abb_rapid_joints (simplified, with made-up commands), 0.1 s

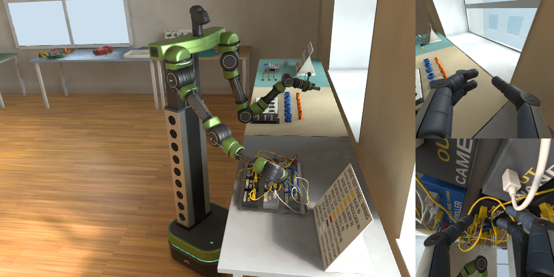R joints 8 42 41 58 -90 125, 635 -149 78, -43 43 -79, -57 -81 -13, 48, tips 0 -29 146, 12 44 147, -12 28 146. L joints 38 8 127 -1 -64 99, 472 635 348, 15 93 -35, 98 -19 -10, 24, tips 0 21 145, 12 -20 146, -12 -20 147. Torso joints 670. Base. Camera 1446 -1617 1147, -59 68 -43, 78 63 -6
T_ROB_R: MoveAbsJ [7.7,41.9,40.6,58.1,-90.3,124.9], v10, fine, tool0;
T_ROB_R: g_MoveTo 47.6;
T_ROB_R: Set_thumb [0.0,-28.6,145.5];
T_ROB_R: Set_index [11.5,44.2,147.0];
T_ROB_R: Set_middle [-11.5,27.9,146.4];
T_ROB_L: MoveAbsJ [37.7,8.3,126.6,-0.6,-64.0,99.3], v10, fine, tool0;
T_ROB_L: g_MoveTo 23.8;
T_ROB_L: Set_thumb [0.0,21.0,145.3];
T_ROB_L: Set_index [11.5,-19.6,146.4];
T_ROB_L: Set_middle [-11.5,-20.2,146.8];
Set_torso [670.5];
Set_base [0.0,0.0,0.0];

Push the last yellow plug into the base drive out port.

T_ROB_R: MoveAbsJ [8.5,41.3,51.0,58.5,-96.2,132.9], v500, fine, tool0;
T_ROB_R: g_MoveTo 45.9;
T_ROB_R: Set_thumb [0.0,-31.5,145.6];
T_ROB_R: Set_index [11.5,31.2,147.0];
T_ROB_R: Set_middle [-11.5,31.1,146.5];
T_ROB_L: MoveAbsJ [37.7,8.2,126.6,-0.6,-63.9,99.3], v10, fine, tool0;
T_ROB_L: g_MoveTo 23.7;
T_ROB_L: Set_thumb [0.0,20.9,145.4];
T_ROB_L: Set_index [11.5,-19.1,145.9];
T_ROB_L: Set_middle [-11.5,-20.7,146.1];
Set_base [-0.1,0.1,0.0];
